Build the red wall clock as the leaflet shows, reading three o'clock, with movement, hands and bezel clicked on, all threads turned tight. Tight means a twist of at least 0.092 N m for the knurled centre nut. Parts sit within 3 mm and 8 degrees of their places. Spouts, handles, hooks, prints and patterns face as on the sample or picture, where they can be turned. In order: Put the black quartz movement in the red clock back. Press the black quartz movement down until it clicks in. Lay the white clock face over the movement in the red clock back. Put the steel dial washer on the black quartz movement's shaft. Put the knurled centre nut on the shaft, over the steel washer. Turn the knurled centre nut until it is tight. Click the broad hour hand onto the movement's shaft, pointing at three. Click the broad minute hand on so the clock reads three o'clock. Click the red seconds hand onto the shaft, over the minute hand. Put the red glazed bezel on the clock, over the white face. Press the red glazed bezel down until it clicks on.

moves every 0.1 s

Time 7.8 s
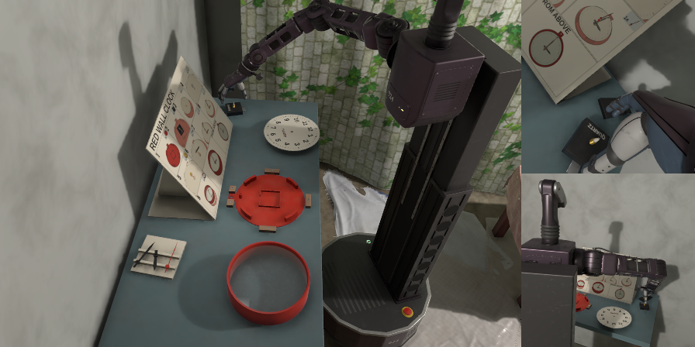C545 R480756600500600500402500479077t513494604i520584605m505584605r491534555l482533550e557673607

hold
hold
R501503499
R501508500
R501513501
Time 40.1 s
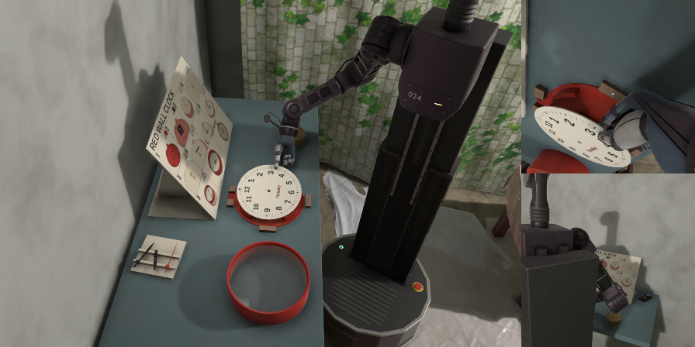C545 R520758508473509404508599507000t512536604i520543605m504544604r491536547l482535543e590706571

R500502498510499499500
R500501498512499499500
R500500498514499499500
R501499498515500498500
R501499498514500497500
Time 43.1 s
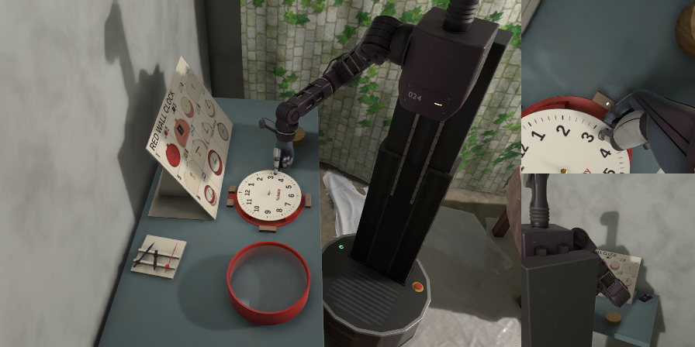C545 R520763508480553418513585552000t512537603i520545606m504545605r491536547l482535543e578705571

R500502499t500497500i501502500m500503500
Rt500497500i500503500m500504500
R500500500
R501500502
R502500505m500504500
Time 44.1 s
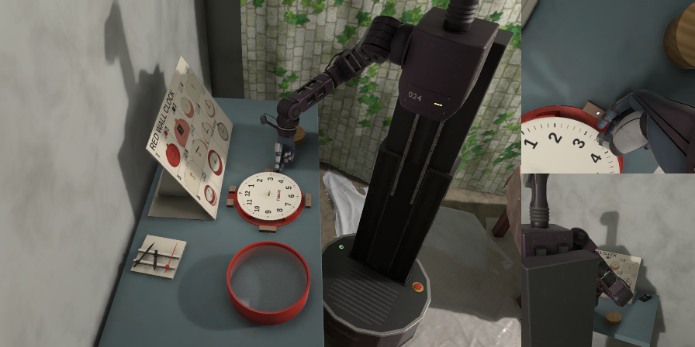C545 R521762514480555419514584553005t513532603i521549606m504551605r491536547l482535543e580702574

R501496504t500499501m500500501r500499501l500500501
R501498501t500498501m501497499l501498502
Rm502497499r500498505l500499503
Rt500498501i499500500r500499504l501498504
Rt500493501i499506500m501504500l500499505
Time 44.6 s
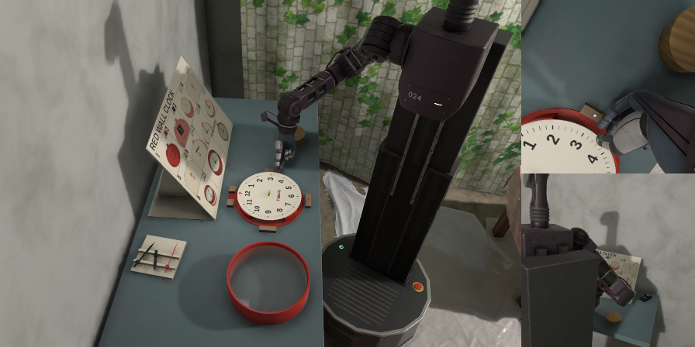C545 R521761515480555419514584553006t513531604i521549606m505550605r492534550l482533545e581701575

R500496499t500482501i500517500m500516501r500500502
R500490499t500471500i500525500m500525500r500500502
R500480499t500465499i500532500m500532501
R500470499i499524499m500526499r500500502l501500501e496488510
R500460498t500485498e494484513
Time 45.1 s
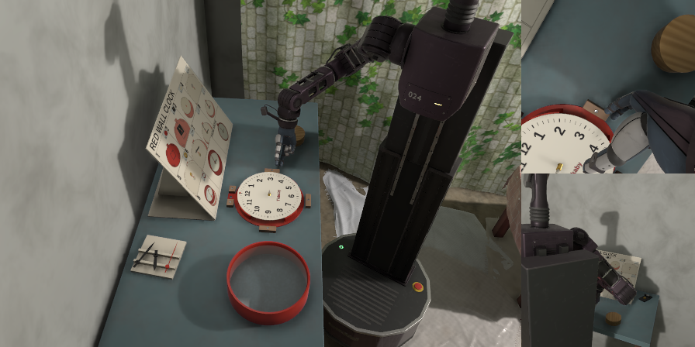C545 R521754516480555419514584553076t513494605i520583606m505583606r492534554l482532549e581698578

R499452498i500506498m500507499r500500502e489477517
R500448498e484470520
R500447498e484470518
R500447498e483466517
R500446498e484468514
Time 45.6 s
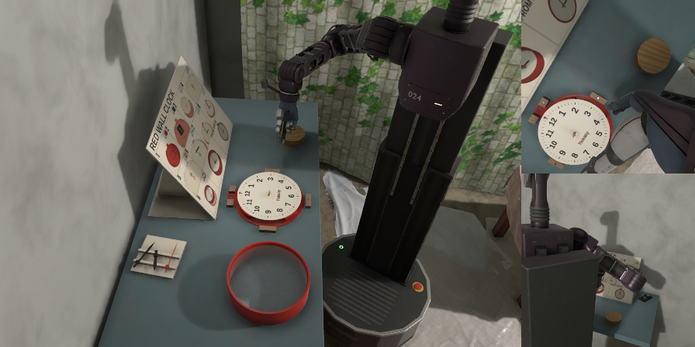C545 R521729516480555419514584553081t513490603i520588605m505590605r492534555l482532550e573683587

R500450498e486475509
R499456498e488478507
R499467497e490479507
R500478498e493484504
R500488498e496490502
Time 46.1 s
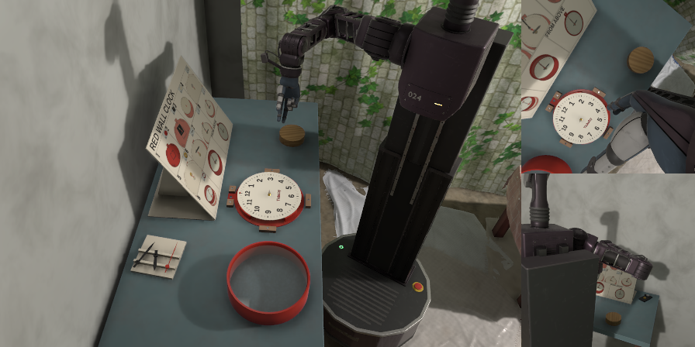C545 R521707515480555419514584553081t513490603i520588605m505590605r492534555l482532550e567671590

hold
hold
hold
hold
B499500500
B498499500
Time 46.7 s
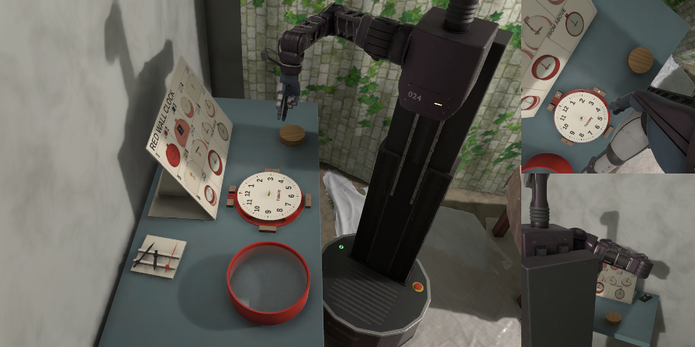C545 R521705515480555419514584553081t513490603i520588605m505590605r492534555l482532550e566670591

B498498500
B497498500
B496498500
B495497500
B495497500
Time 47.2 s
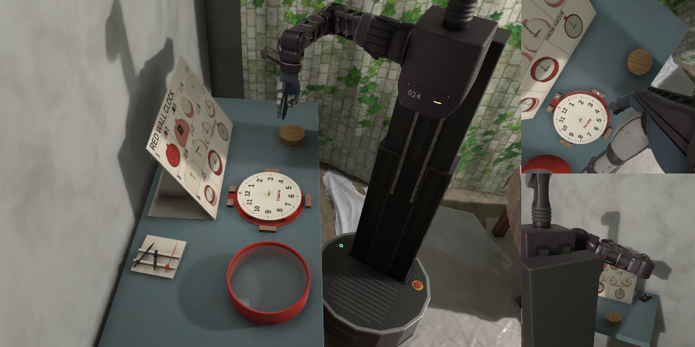C545 R521705518480555419514584553081t513490603i520588605m505590605r492534555l482532550e566670593

B494497500
B493496500
B492495500
B492495500
B492496500
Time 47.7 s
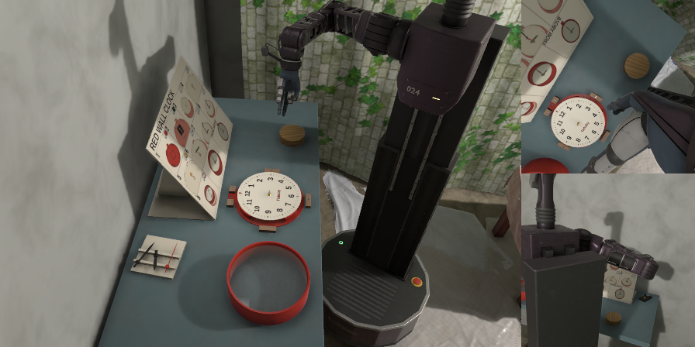C545 R521705522480555419514584553081t513490603i520588605m505590605r492534555l482532550e567670597

B492495500
B491495500
B491495500
B491494499
B491493499
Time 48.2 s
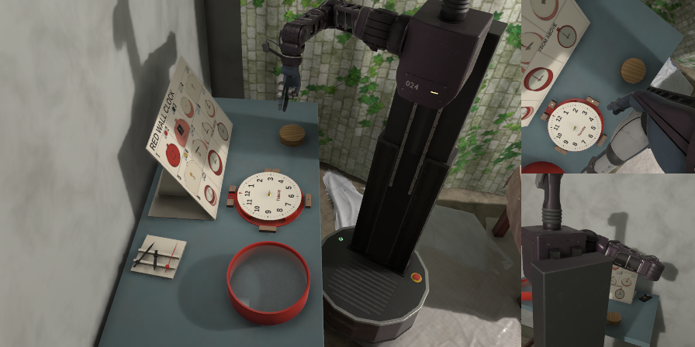C545 R522705528481554418514584553081t513490603i520588605m505590605r492534555l482532550e567670602

B491493499
B491494499
B491494499
B492495500
B492495500
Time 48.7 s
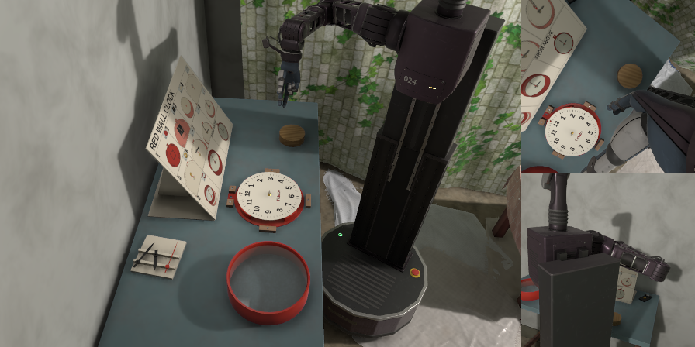C545 R522705533480555419514584553081t513490603i520588605m505590605r492534555l482532550e567670608

B492496501
B492497501
B492497501
B492497501
B493497501
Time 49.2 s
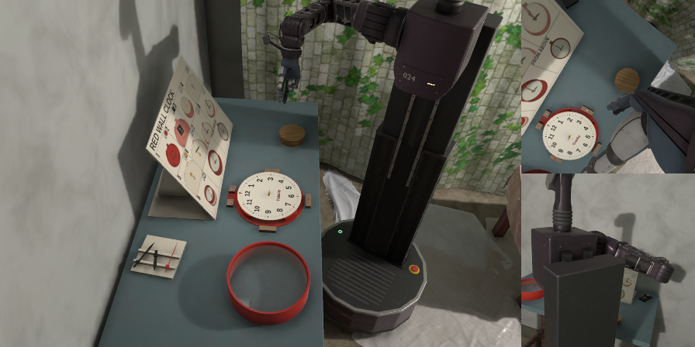C545 R522705538480555419514584553081t513490603i520588605m505590605r492534555l482532550e568670613

B495497500
B496497500
B496498500
B497498500
B498499500
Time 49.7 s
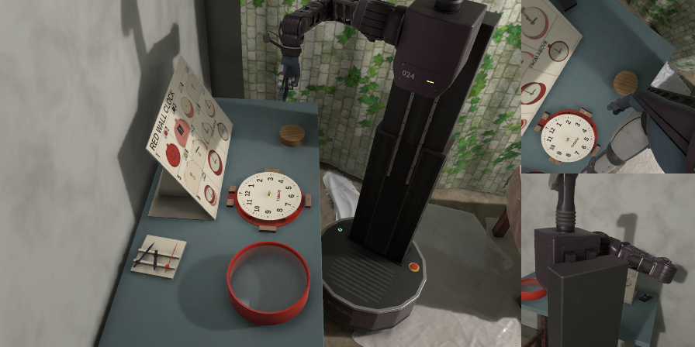C545 R522705541480555419514584553081t513490603i520588605m505590605r492534555l482532550e568670616

B499499500
hold
hold
hold
hold
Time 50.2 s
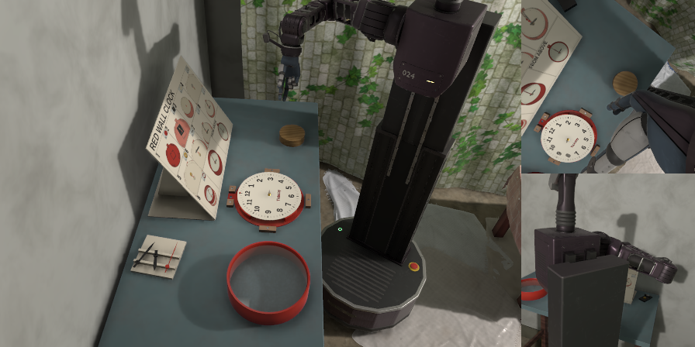C545 R522705541480555419514584553081t513490603i520588605m505590605r492534555l482532550e568670616

hold
hold
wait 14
B501499497
B503498485
B507495468
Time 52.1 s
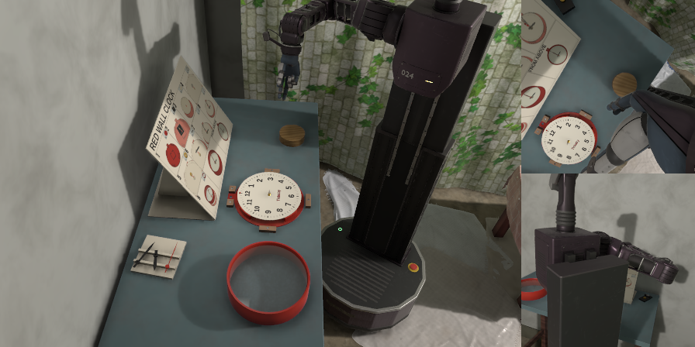C545 R522705544478555419515584553081t513490603i520588605m505590605r492534555l482532550e569670617

B511492453
B514489441
B516488433
B517487431
B515489439
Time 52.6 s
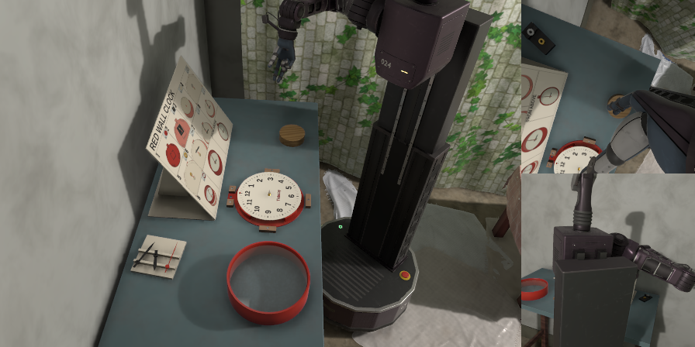C545 R516705570460554426527584547081t513490603i520588605m505590605r492534555l482532550e575670627

B512492450
B508496465
B503498482
hold
hold
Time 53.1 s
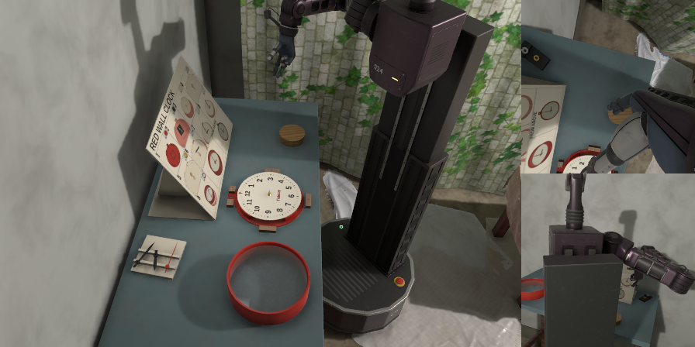C545 R516705577454554430531584545081t513490603i520588605m505590605r492534555l482532550e585670631

hold
hold
hold
hold
hold
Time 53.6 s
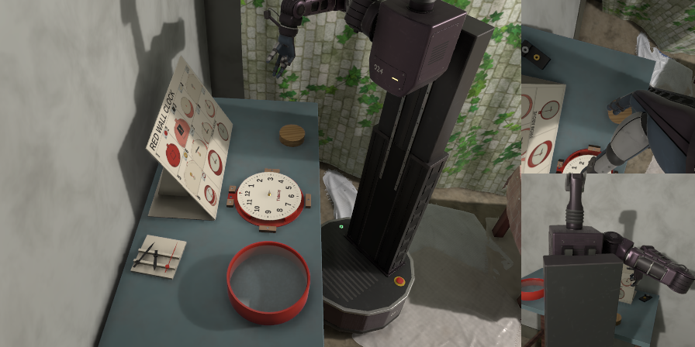C545 R516705575454555430531584545081t513490603i520588605m505590605r492534555l482532550e585670631

hold
hold
hold
hold
R500504499e500505500
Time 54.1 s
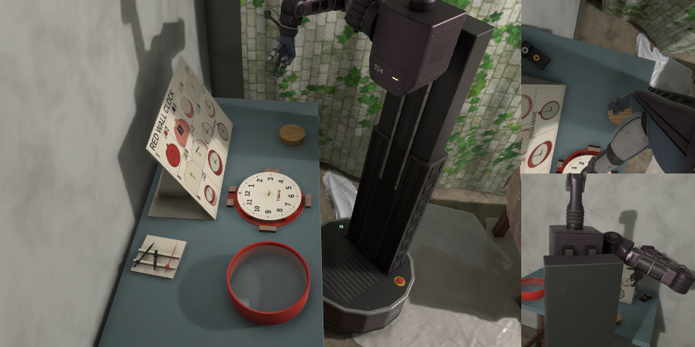C545 R516705576454555430531584545081t513490603i520588605m505590605r492534555l482532550e585670631

R500512499e500512500
R500519499e500519500
R499524498e500523500
R500528498e501525499
R500525498e501523499
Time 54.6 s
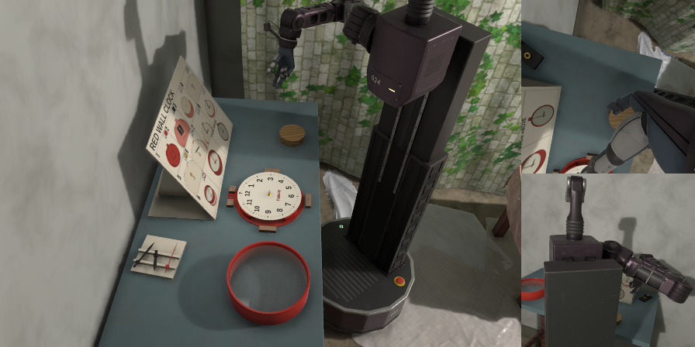C545 R516718576454555430531584545081t513490603i520588605m505590605r492534555l482532550e585680631

R500520499e500520500
R500520499e500520500
R500520498e499521500
R500521498e499521500
R500522498e500522500
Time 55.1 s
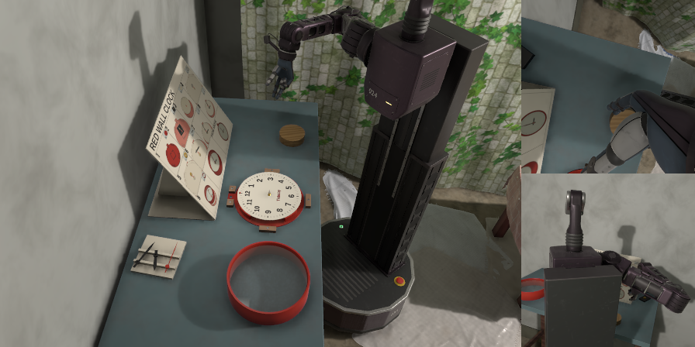C545 R516729576454555430531584545081t513490603i520588605m505590605r492534555l482532550e585691631

R499520499e500521500
R500514499e499519501
R500507498e499512501
hold
hold
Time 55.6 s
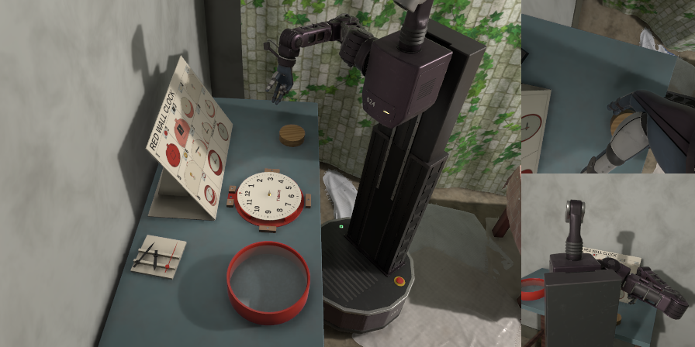C545 R516734576454555430531584545081t513490603i520588605m505590605r492534555l482532550e585699631

hold
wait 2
Ri499502499m500497500
Ri497502499m499482497
Ri495502499m499459484
Ri494502499m500453465
